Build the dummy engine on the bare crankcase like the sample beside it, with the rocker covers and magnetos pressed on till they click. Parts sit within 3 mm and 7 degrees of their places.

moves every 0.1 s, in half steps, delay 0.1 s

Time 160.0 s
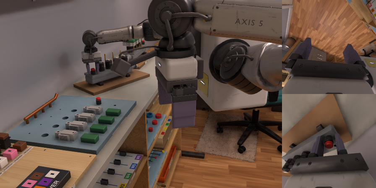C523 R430623636499600500406500466035e512574641 L513567378500600500484500599094e591532355

R501450488
R509462461
R515486427
R522508404500500498493
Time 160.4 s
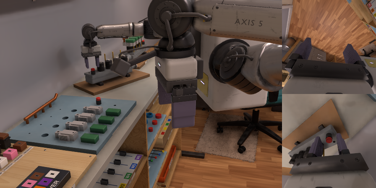C523 R432616630499600500406499466044e513573641 L513567378500600500484500599094e591532355

R523520396
R521526396
R521528396
R521528396498500500507
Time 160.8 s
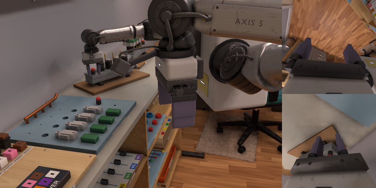C523 R436620608500600501406500466035e512574641 L513567378500600500484500599094e591532355

R523530396
R520528402
R520524408e464520479
R516522423
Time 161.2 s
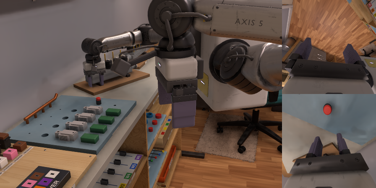C523 R441626585500600500406500466044e505579638 L513567378500600500484500599094e591532355

R512518437
R510512455
R508506471
R504504486
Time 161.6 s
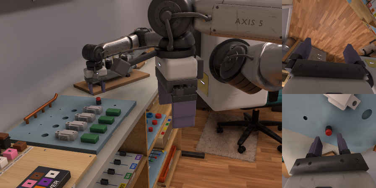C523 R444630573500600500406500466044e499583634 L513567378500600500484500599094e591532355

hold
hold
R500500500
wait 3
R500508500500500500493
R500518502
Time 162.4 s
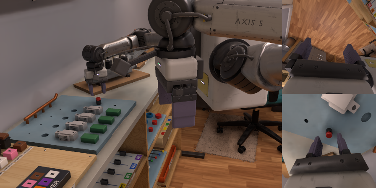C523 R444630572500600500406500466044e498584633 L513567378500600500484500599094e591532355

R500530502
R500536502
R500538500
R500534500
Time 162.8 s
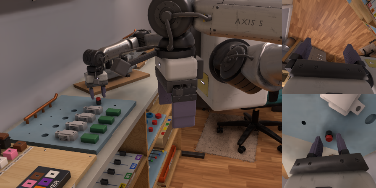C523 R444636572500600500406500466037e499586633 L513567378500600500484500599094e591532355

R500526500
R500516500
R500508502
hold
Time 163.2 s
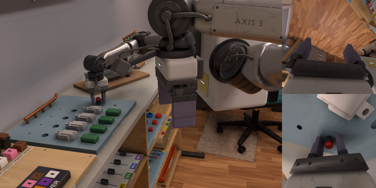C523 R444642572500600500406500466037e499588632 L513567378500600500484500599094e591532355

R500500500
R500500500500500500463
hold
R500500500
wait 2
